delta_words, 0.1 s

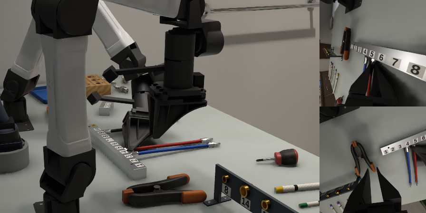R -3 359 983, -2 100 -1, -30 0 95, 21. L -62 459 1144, 9 64 -76, -32 74 59, 10. Camera 1278, 1 30 95, 100 -2 0

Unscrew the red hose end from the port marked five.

R right 0 open 1 L up 1 near 1 tipaway 11 tipleft 5 close 10
